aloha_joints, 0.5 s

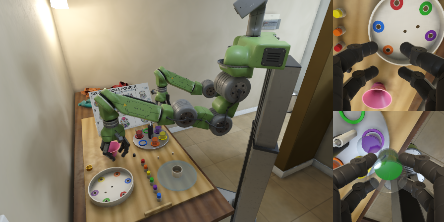R joints -27 -4 90 30 113 156 -116, 484 6 165, 0 0 -100, -25 -97 0, 25, tips 19 -21 146, 18 20 146, -18 21 146, -18 -21 146. L joints 34 15 84 14 61 -149 -97, 495 479 192, 0 0 -100, 55 84 0, 26, tips 19 21 146, 18 -21 146, -18 -21 146, -18 22 146. Torso joints 734. Base. Camera 57 963 719, 34 -82 -46, -93 -38 -1
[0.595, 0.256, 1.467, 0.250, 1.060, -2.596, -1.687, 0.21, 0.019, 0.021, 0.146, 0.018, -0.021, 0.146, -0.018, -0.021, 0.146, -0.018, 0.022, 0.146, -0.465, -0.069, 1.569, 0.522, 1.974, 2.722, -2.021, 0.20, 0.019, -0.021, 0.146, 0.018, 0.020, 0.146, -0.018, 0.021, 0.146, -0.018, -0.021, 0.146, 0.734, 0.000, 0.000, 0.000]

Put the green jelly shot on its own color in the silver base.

[0.595, 0.259, 1.462, 0.251, 1.059, -2.594, -1.688, 0.21, 0.019, 0.022, 0.146, 0.018, -0.021, 0.146, -0.018, -0.021, 0.146, -0.018, 0.022, 0.146, -0.469, 0.157, 1.454, 0.410, 1.973, 2.723, -2.018, 0.08, 0.018, -0.013, 0.144, 0.017, 0.011, 0.143, -0.019, 0.009, 0.142, -0.019, -0.009, 0.142, 0.735, 0.000, 0.000, -0.001]
